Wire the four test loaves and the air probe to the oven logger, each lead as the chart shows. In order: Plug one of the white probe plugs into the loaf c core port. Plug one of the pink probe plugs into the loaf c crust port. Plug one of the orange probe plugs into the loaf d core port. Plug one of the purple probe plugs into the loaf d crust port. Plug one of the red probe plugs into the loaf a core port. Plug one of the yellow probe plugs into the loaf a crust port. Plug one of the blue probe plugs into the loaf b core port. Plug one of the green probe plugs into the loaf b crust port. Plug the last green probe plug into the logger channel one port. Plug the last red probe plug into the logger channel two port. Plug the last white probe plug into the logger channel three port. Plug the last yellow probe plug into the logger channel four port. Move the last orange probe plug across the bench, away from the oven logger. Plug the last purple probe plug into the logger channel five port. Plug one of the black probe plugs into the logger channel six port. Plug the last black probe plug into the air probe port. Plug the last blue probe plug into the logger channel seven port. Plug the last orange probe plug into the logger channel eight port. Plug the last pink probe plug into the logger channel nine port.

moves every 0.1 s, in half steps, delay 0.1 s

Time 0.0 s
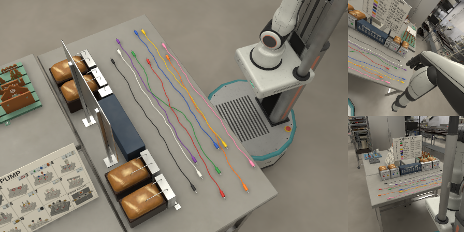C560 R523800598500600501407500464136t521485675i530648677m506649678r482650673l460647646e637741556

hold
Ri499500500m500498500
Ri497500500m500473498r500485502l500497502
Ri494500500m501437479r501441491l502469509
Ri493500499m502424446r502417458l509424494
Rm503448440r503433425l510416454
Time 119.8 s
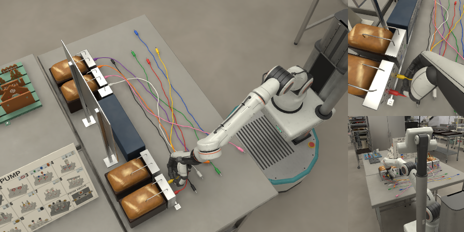C560 R512884392479581445458544580000t524553654i526578657m509561604r486557593l470556584e618806472

Rt501510496i502489495r500500496
R500498500i502491495m500500495r500500496l501501496
R496496498t501505498i501494497m500500496r500500496l501501496
R494496496t501506498i501493497m500500496r500501496
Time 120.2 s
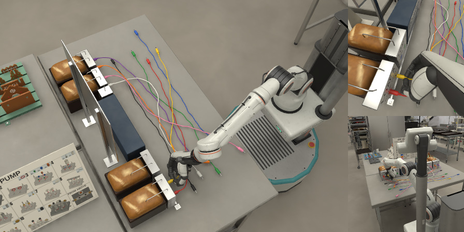C560 R512885392479581445458544580000t524554654i527577656m509562598r486557588l470556580e618806472

R492496496t502508497i501491496m500500496r500501496l500501497
R490496494t502509496i502490495m500500496r500501496l500501497
R488496494t503511495i503488494m500500496r499501496l500501497
R486496492t503512494i502487493m500501496r499501497l500501497
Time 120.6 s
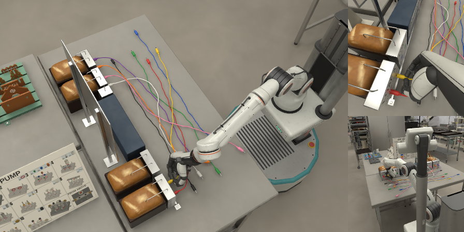C560 R511884391479581445459544580000t523555653i526577656m509562593r486558583l470558575e617808471

R488496492t503513494i502486493r499502498
R492494496m500502498r500502498l500501498
R498494500
R502494502r500502499
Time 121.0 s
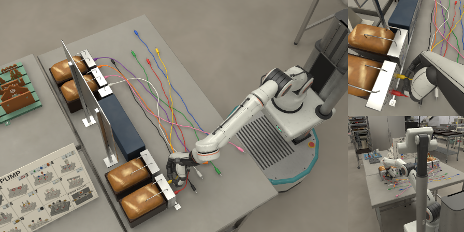C560 R510884391479581445459544580000t523555654i527577656m509564589r486560580l469559572e617808471

R504494502
R504496502
R504496502
hold
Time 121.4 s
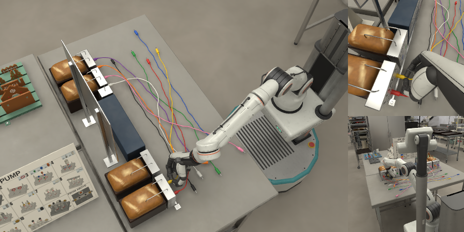C560 R511884391479581445459544580000t524555654i527576656m509564589r486561580l469559572e617807472

hold
hold
R500496504t502506496i501494495m500499505r500499502l501499502
Rt501496500i499506499m500499508r500498505l501498505
Rt500491500i498512500m500497512r500497512l501497511
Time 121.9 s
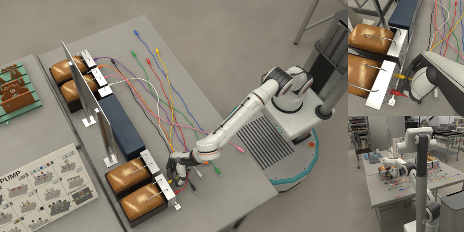C560 R511884391479581445459544580000t524554654i527577656m509563592r486560581l469559573e617807472

Rt500490501i498512501m500499506r500498511
Rm500500503
Rt500498500i500502500m500500503r500500503l500500502
Ri500499500m500500503
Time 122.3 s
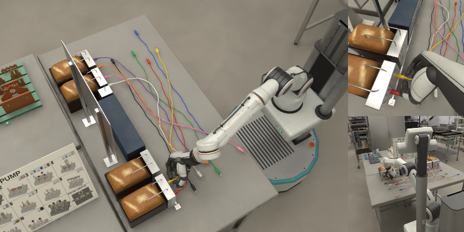C560 R511884391479581445458544580010t525544654i525590656m509561601r486557593l470556584e617807472

R502496504t500501500m500500503
R504482512m500501503
R509468526
R521462542502492502500
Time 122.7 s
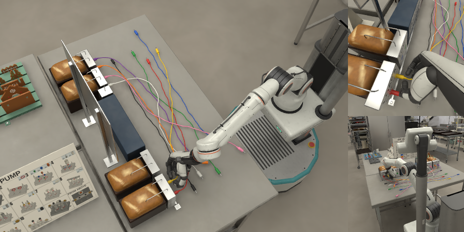C560 R512881394479581445458544580009t524545654i525589657m509562605r486557594l470556584e619804474

R533468553502482506500
R539480555502474508500
R543492553504468510500
R541500549506468510500
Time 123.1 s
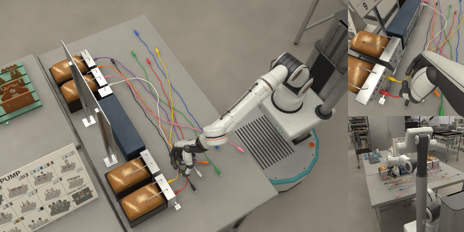C560 R519877403484581443444540573009t524545654i525589657m509562605r486557594l470556584e629791486

R539500545504468510500
R537504541504468510500
R537504539504468510500
R535502537504468510500
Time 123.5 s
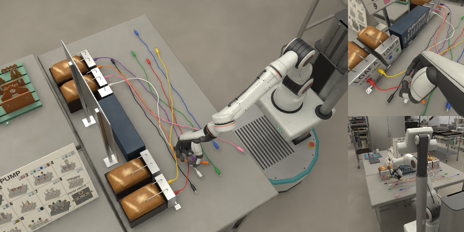C560 R527878412491581443425532557009t524545654i525589657m509562605r486557594l470556584e639784496

R533502535504468510500
R531502535504468510500
R531502533504468510500
R533502533504468508500
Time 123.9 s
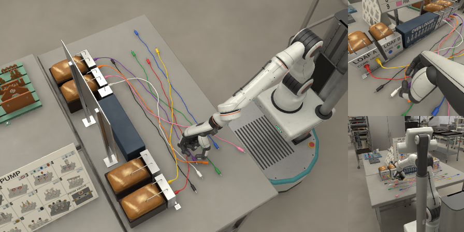C560 R535879420499583444410524537009t524545654i525589657m509562605r486557594l470556584e646781504

R533504533504468508500
R531502533504468510500
R533502533502468510500
R531502533502470508500
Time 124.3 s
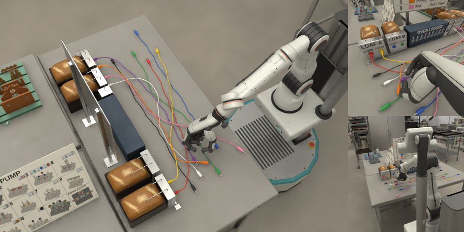C560 R543880428507585448402515512009t524545654i525589657m509562605r486557594l470556584e652779510

R531504533504470508500
R531502531504470508500
R533502533502470508500
R535504535502470508500
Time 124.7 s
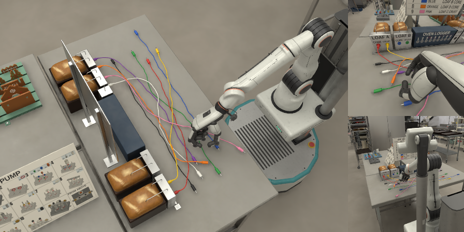C560 R550881435512587453401508490009t524545654i525589657m509562605r486557594l470556584e658778514

R539504537502470510500
R543506541502468510500
R543512543504470508500
R539520539504476506500
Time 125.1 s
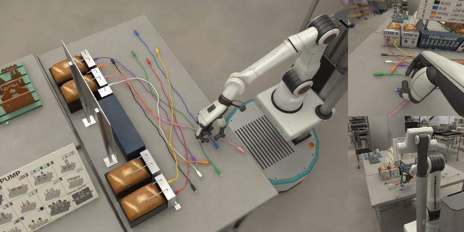C560 R559883444515590458405501468009t524545654i525589657m509562605r486557594l470556584e664777517

R529528527502486502500
R516526514500494500500
R506516506
hold
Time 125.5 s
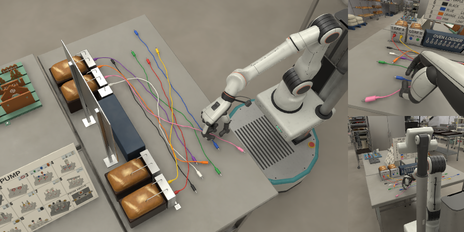C560 R563888448516590460408499462009t524545654i525589657m509562605r486557594l470556584e665777518

hold
hold
hold
hold
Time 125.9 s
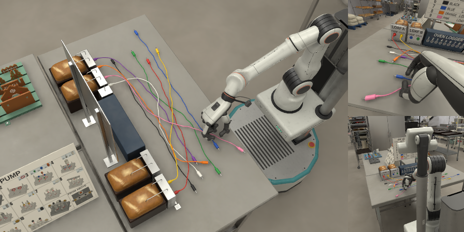C560 R563888448517590460408500462009t524545654i525589657m509562605r486557594l470556584e665777517

R500500500
hold
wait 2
R496504484500492500500
R493512468500486500500
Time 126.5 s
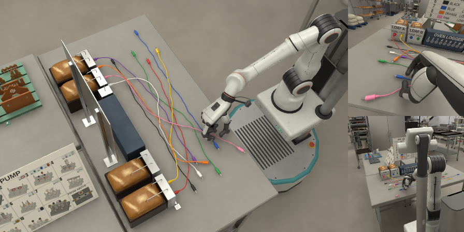C560 R563889447517590460408500460009t524545654i525589657m509562605r486557594l470556584e663777517

R493524464500486500500
R495528470500490502500
R498530482500494502500
R500526494498498500500
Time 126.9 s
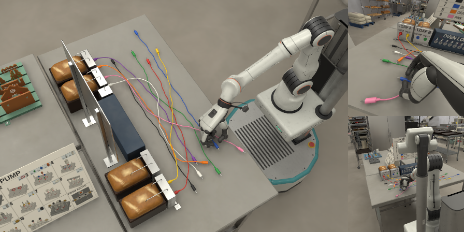C560 R562894440520591463412500452009t524545654i525589657m509562606r486557594l470556584e654778513

R500516500
R500506502
hold
R502506502i499501501
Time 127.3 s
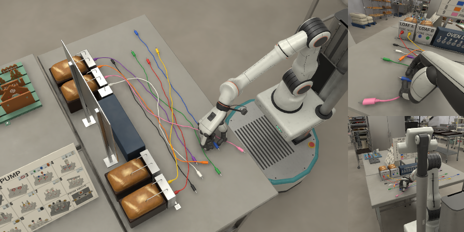C560 R562896440521590462412500452008t525545654i525588656m509562606r486557594l470556584e652778513

Rt499501501i500498501
Rt499504501i500496501
hold
Rt499504500i500496500
Ri500496500
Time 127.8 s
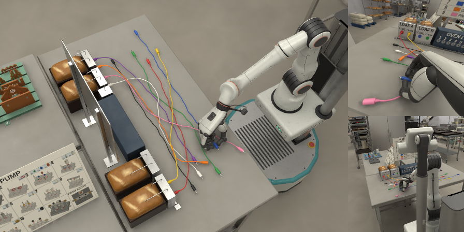C560 R562896440521590462412500452003t526549654i525584656m509562605r486557594l470556584e652778513

Rt499503500i501496500
Ri501496501
Rt499501499i500498499m500500499
Rt500507497i501494496m500500496r500500496l501500497
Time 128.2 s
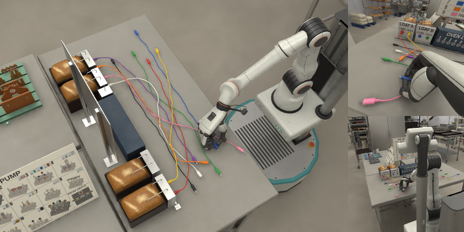C560 R562896440521590462412500452000t526550654i526580657m509562606r486557594l470556584e652778513

Rt501512494i502489493m500499495
R502502502t500513495i502488494m500500495r500500496l501501496
R500492502t500514495i502487494m500500495r500500496l501501496
R500478502500502500500m500500496r500500496
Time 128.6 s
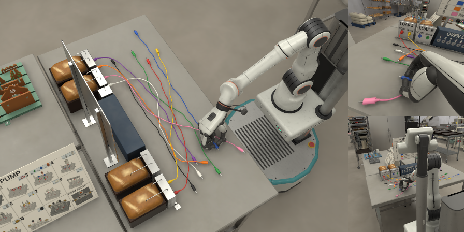C560 R562896440521590462412500452000t526551653i526579655m509562600r486557589l470557580e653778513

R498458500498510498500t501512495i502489495m500500496r500501496l500501497
R496446498498518496500t502510496i502491496m500500496r499501496l500501497
R486450494496524492500t502512495i502489495m500500496r499501496l500501497
R476458488496530490500t502513494i502488494m500500496r499501496l500501497
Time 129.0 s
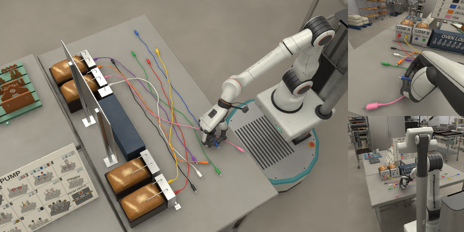C560 R560886439519589457407502464000t524552654i526579656m509562593r486558583l470558575e659778515

R468468485496532490500t502514493i502487493m500501496r500501497l500501497
R466478485496532490500t502516493i503486493r500502498l500501498
R466488483496534490500m500502498r500502498
R466494485496534492500t502515493i503485492
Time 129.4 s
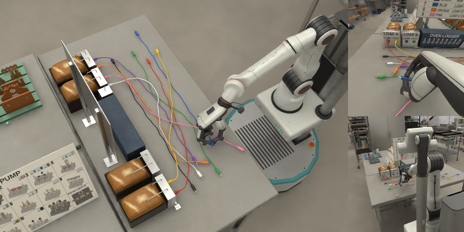C560 R552881435514586450401509488000t525552655i527579656m509563589r486560580l469559573e659778515

R468496485494532492500
R472498485494532492500
R474500485496532492500
R472500487496530492500
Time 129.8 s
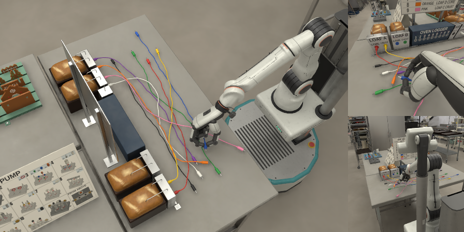C560 R545880431507583444402516511000t525552655i527578656m509564589r486560580l469560572e655778512

R472498487496530492500
R470498487496534492500
R470498485496534492500
R470500485496534492500
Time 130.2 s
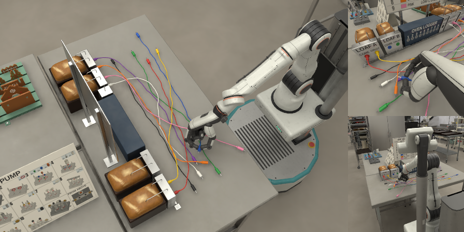C560 R539880428500581441407522531000t525552655i527578656m509564589r486560580l469560572e650779508

R470500485494534490500
R468498485494534490500
R468498483496534492500
R468500481496534492500
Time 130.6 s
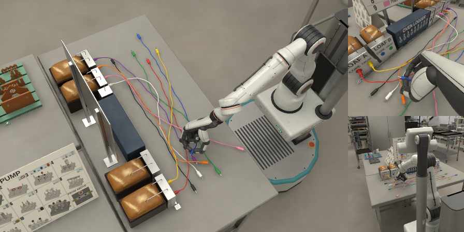C560 R531880424490578439420531552000t525552655i527578656m509564589r486560580l469560572e644781503

R468500481496534490500
R466500479496534490500
R460502477494532492500
R455506473494532492500
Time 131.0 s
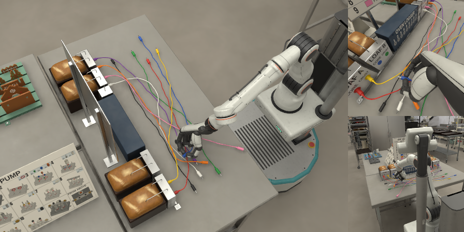C560 R521880419478577440441539571000t525552655i527578656m509564589r486560580l469560572e636786495

R460510477496526492500
R466510481498518496500
R476506488498508498500
R490502494498502500500
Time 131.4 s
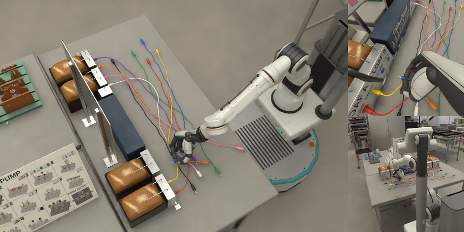C560 R513883414473577442454543578000t525552655i527578656m509564589r486560580l469560572e628791488

hold
Rt502513494i501487493r499501499
Rt501508496i500491495l500500499
Rt501506497i501493496
